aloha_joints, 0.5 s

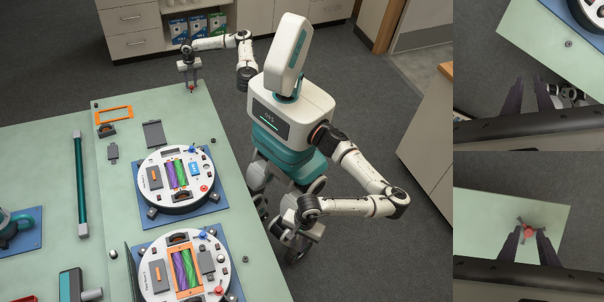R joints 93 133 -105 86 -91 77 -113, 39 -706 27, 0 0 -100, -92 39 0, 36. L joints 112 78 -96 110 100 -103 52, 382 399 208, 0 0 -100, 32 -95 0, 25. Torso joints 363. Base. Camera 948 705 1440, -41 -50 -77, -77 64 -1
[1.950, 1.368, -1.671, 1.927, 1.741, -1.799, 0.905, 0.20, 1.617, 2.327, -1.828, 1.509, -1.588, 1.344, -1.981, 0.28, 0.363, 0.000, 0.000, 0.000]

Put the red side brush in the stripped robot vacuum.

[1.950, 1.368, -1.671, 1.927, 1.740, -1.799, 0.905, 0.20, 1.621, 2.325, -1.841, 1.506, -1.590, 1.334, -1.982, 0.00, 0.363, 0.000, 0.000, 0.000]
